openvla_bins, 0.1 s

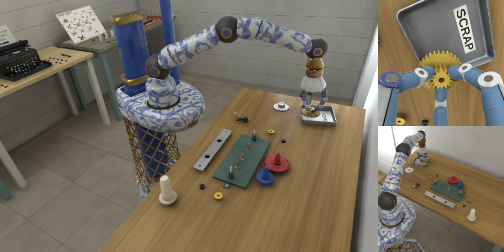R 503 -73 1084, 17 82 54, 39 45 -80, 22, tips 0 -19 146, 17 9 145, -16 9 146. Base. Camera 1504, -8 -82 -57

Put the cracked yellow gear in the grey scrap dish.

134 126 132 128 130 130 12 128 128 128 128 128 128 128 128 128 128 128 128
